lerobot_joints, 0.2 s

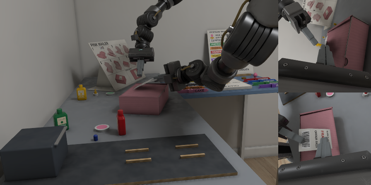R joints 70 42 -110 85 -24 13 52, 535 -200 133, 11 63 -77, 99 -17 0, 0. L joints 31 3 -103 72 42 -16 -42, 461 -158 114, 69 -70 -20, -23 5 -97, 0. Torso joints 922. Base. Camera 500 821 305, 4 -97 -25, -100 -3 -5
{"right_j1.pos": 69.8, "right_j2.pos": 42.2, "right_j3.pos": -110.0, "right_j4.pos": 85.0, "right_j5.pos": -24.1, "right_j6.pos": 13.4, "right_j7.pos": 52.0, "right_grip.pos": 0, "left_j1.pos": 30.5, "left_j2.pos": 3.0, "left_j3.pos": -102.9, "left_j4.pos": 71.6, "left_j5.pos": 41.7, "left_j6.pos": -16.0, "left_j7.pos": -41.9, "left_grip.pos": 0, "t1.pos": 922.2, "forward.pos": 0.0, "left.pos": 0.0, "turn_left.pos": 0.0}

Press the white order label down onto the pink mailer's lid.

{"right_j1.pos": 68.8, "right_j2.pos": 40.1, "right_j3.pos": -109.5, "right_j4.pos": 83.8, "right_j5.pos": -23.9, "right_j6.pos": 12.4, "right_j7.pos": 52.5, "right_grip.pos": 0, "left_j1.pos": 30.9, "left_j2.pos": 3.9, "left_j3.pos": -101.6, "left_j4.pos": 73.6, "left_j5.pos": 37.3, "left_j6.pos": -19.5, "left_j7.pos": -39.2, "left_grip.pos": 0, "t1.pos": 922.4, "forward.pos": 0.1, "left.pos": 0.0, "turn_left.pos": 0.0}
